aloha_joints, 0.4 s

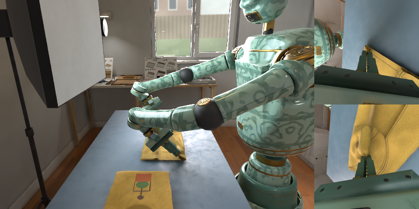R joints 78 16 -76 49 143 -143 -35, 513 -180 47, -55 -1 -84, 69 56 -46, 4. L joints 76 14 -83 54 158 -144 11, 448 129 34, -71 -1 -71, 71 1 -71, 4. Torso joints 280. Base. Camera 491 846 461, 4 -95 -30, -100 -4 -2
[1.321, 0.250, -1.446, 0.945, 2.750, -2.520, 0.191, 0.04, 1.368, 0.286, -1.333, 0.853, 2.500, -2.498, -0.603, 0.04, 0.280, 0.000, 0.000, 0.000]

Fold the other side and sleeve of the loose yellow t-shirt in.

[1.321, 0.297, -1.421, 1.056, 2.695, -2.473, 0.213, 0.06, 1.410, 0.355, -1.376, 0.994, 2.552, -2.463, -0.451, 0.00, 0.280, 0.000, 0.000, 0.000]
